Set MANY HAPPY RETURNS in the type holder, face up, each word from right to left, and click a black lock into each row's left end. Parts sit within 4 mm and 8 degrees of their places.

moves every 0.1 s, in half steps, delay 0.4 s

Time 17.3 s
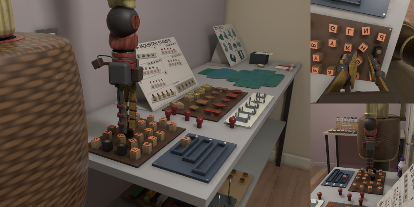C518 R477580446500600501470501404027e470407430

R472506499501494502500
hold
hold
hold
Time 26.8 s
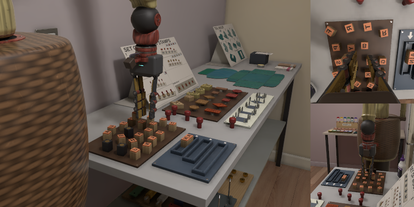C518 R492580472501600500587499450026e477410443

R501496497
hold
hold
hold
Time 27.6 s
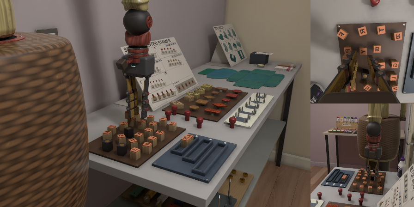C518 R488582477501600501587500450026e472412447

R501528497500498500485
R499520498
R499510498500500500500
hold
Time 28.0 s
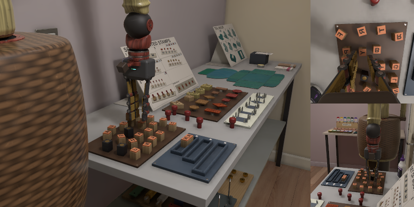C518 R488585477501600501587500450026e473414448

hold
hold
hold
hold
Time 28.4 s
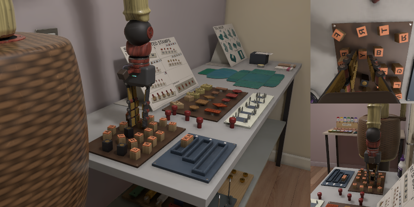C518 R488589477500600501587500451026e474419450

hold
hold
R501496497
R503496497
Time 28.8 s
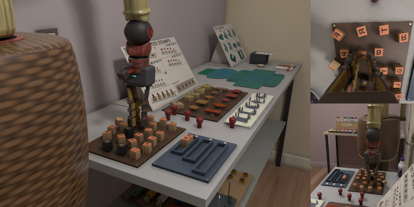C518 R488589477500600501587500451020e474419450

hold
hold
hold
R501486496
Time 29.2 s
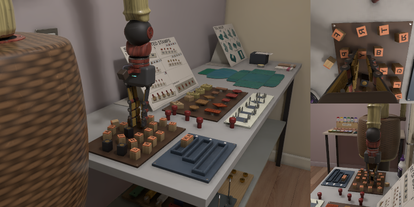C518 R488589477500600501587500451019e474419450

R501474496
R501458497
R502452495
R517456477
R534470452
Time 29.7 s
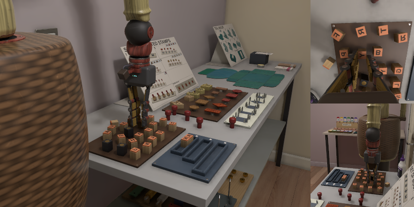C518 R489589476500600501587500451019e474418449

R552480429
R564488415500502500500
R567494407
R567498407498502501500
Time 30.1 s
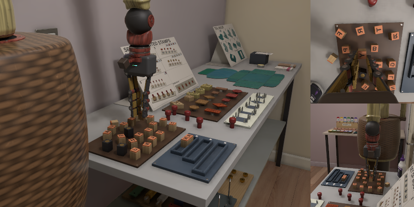C518 R490580475501600501587500451019e473411445

R565502408
R563506413
R553512427
R539518446499502498500
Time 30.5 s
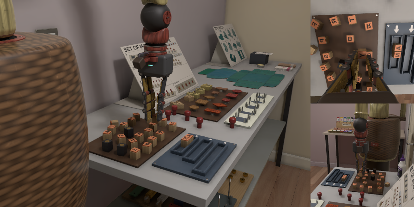C518 R502578458500600501586500450019e485407435

R520526472
R505528490
R498518501
hold
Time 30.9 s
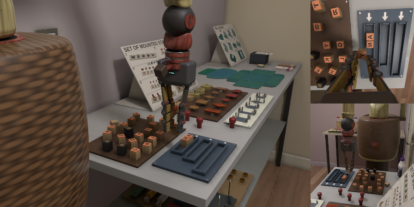C518 R515579441500600501586501449019e497408424

hold
hold
hold
hold
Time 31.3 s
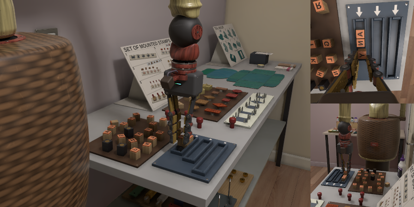C518 R518585437500600500586500449019e501413423

R497498499
R496498501
hold
hold
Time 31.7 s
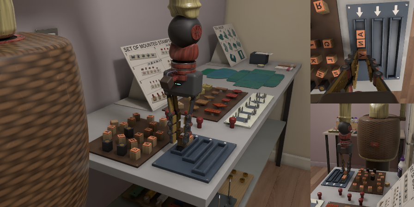C518 R518585437500600500586500449019e501413423

hold
R500502500
R501508502
R501512502
R499510503
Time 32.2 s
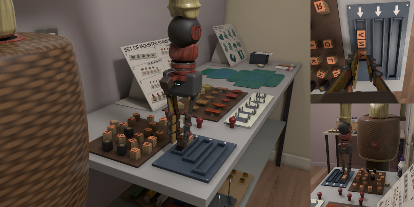C518 R518585438500600500586500449019e501413423

R501508502
R501506502
R500502500
hold
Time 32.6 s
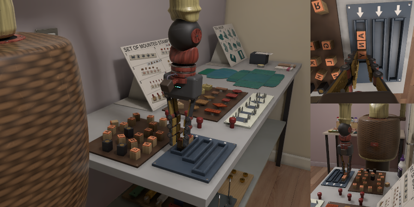C518 R518587438500600500586500449019e502415424

R497498499
hold
R499498498500500500510
R499496498500498500507
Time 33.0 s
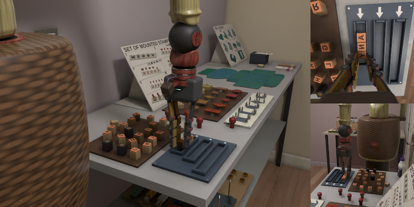C518 R519589439500600500586500449019e502417425

hold
hold
hold
R497498499
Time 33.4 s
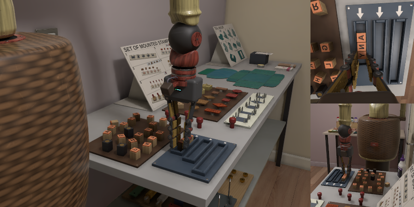C518 R519589439500600500586500449019e502417425

R497494499
R497478499
R494460500500502500500
R475458502500508500500
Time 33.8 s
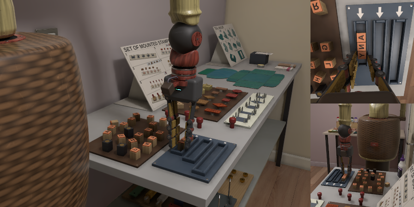C518 R519589439500600500586500449026e502417425

R451466504500514500500
R430478507500524500500
R422486508500532500500
R420492508500534500500
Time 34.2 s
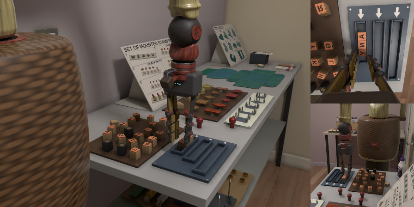C518 R518584439500600500586500448026e501413424

R420496508500534500500
R420500508500534500500
R424502507501534502500
R442506505501528502500
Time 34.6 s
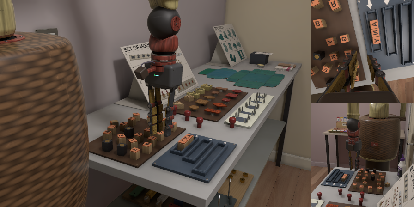C518 R504580440500600500574500433026e493408427

R463508504503520501500
R484504501
hold
R504496499501500502500
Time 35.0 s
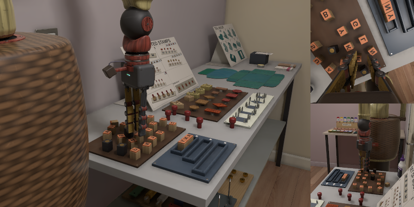C518 R489581442501600500558500419026e482407434

R501498497
Re506504504
hold
hold
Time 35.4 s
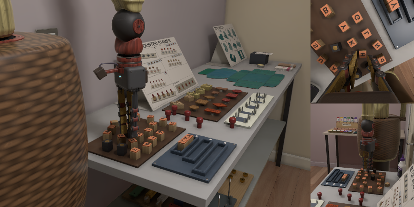C518 R484582443501600501551500414026e476409432

hold
hold
hold
R501498496
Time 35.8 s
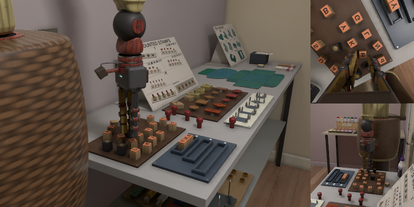C518 R484582443500600500551500414026e476409432

R502498495
hold
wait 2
R492494513500504500504
R484492529500506500500
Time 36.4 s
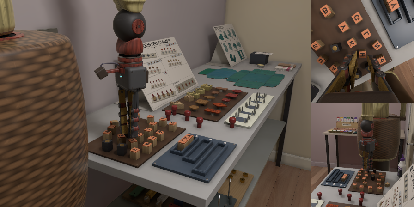C518 R484582443500600500551500414026e476409432

R481494538500506500500
R483494536500506500500
R485494535502506499500
R484492533502504499500
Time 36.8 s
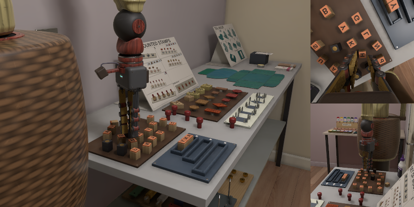C518 R484582444500600501550500413026e476409433

R484492533501504502500
R485494535501506502500
R484496539500506500500
R483496542500506500500
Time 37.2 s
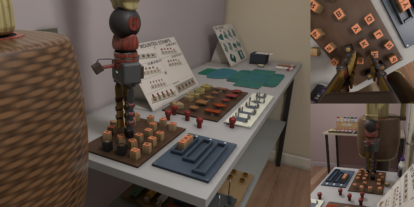C518 R480581452501600501546500411030e473408441

R483496542500506500500
R483496542499506498500
R478498552500506500500
R469502574500510500500
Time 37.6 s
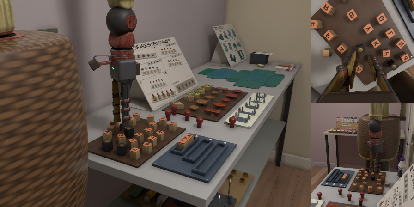C518 R477580460500600501543501410030e470407446

R465508582500512500500
R473512564502512499500
R485512535
R496504512503504501500
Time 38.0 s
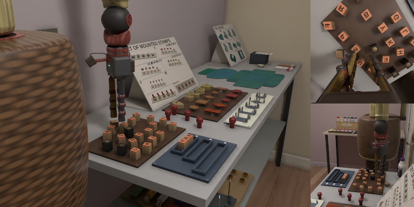C518 R473580471500600500539500408030e464408450

hold
hold
hold
R497512499500496500500
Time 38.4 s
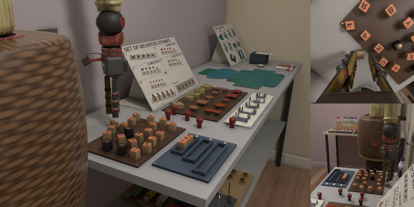C518 R467583485501600500532500405030e457413456

R498526501500494500500
R499532498
R501526497502498499481
R501520496
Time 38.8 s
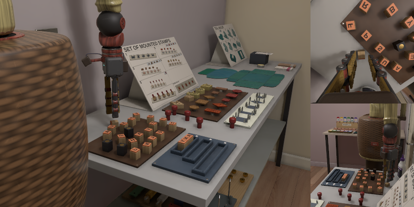C518 R467583485500600501531501405030e457413456

R499512498500500500500
hold
hold
hold
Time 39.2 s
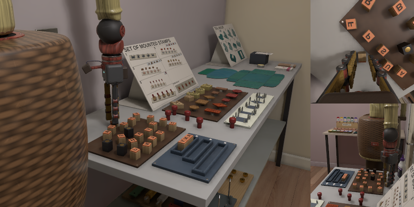C518 R466590485500600501534500406030e458419458

R501498496
hold
hold
R501488497
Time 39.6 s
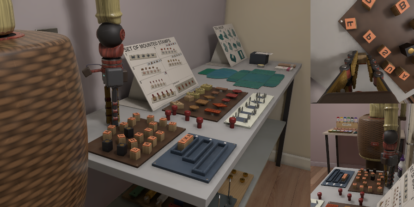C518 R466592485500600500534500406020e458421459

R499482498
R498484501500492500500
R496492499500480500500
R496496501500460500500
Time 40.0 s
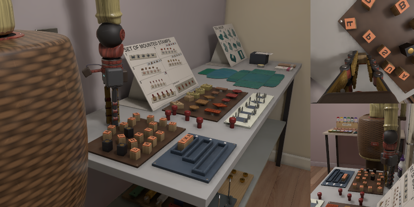C518 R466592485500600501534500406020e458421459

R494496502500440500500
R494496502500424500500
R496496499500416500500
R496496499501414502500
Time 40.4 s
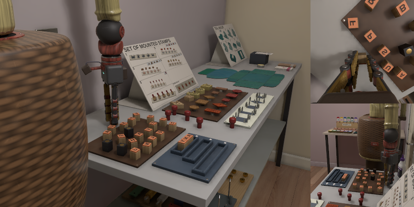C518 R466590485500600500540500408019e457419458

R496496501501412502500
R496496501502412499500
R496498501502412499500
R494498502500412500500
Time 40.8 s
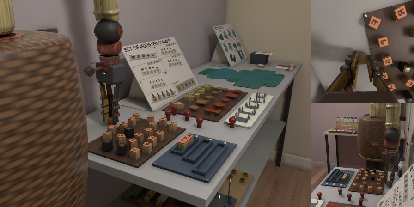C518 R465590486501600500580500440019e456419459

R494498502500412500500
R496496501500410500500
R496496499500412500500
R494496500500418500500
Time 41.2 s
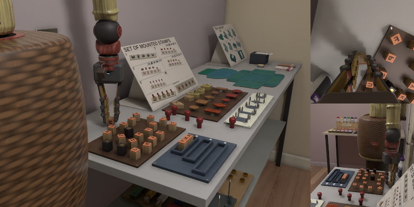C518 R464590487500600501600500499019e455419459

R494498500502426499500
R494498502502446499500
R496498499500466500500
R497504499500482500500
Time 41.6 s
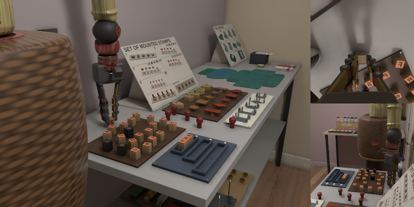C518 R463590488500600501585500553019e454419459

R499510498500494500515
R501508497
hold
hold
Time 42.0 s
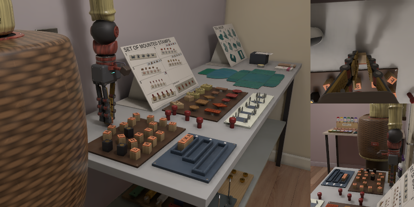C518 R461590488500600501550499587019e453419459

hold
hold
hold
hold
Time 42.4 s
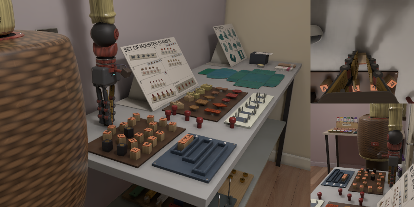C518 R461592488500600501547499588019e453421460

hold
hold
R501496497501500502500
R501496496503500508500
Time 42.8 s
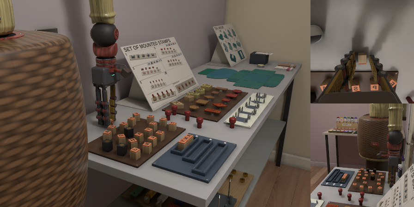C518 R461592488500600501548499588034e453421460

R501494496506500513500
R503492497510500516500
R505490496511500519500
R505490496512498523500
R507490496515498526500
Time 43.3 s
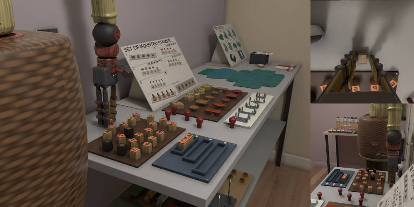C518 R461592488497600502548500588035e455421460

R506488494520500533500
R508488493522500539500
R511488494523500541500
R511488494523500541500
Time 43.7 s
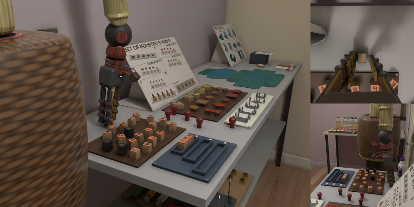C518 R463591488483598509547500588034e462421455

R508490493522500539500
R506490494518500534500
R504492492516500528500
R504492494511500519500
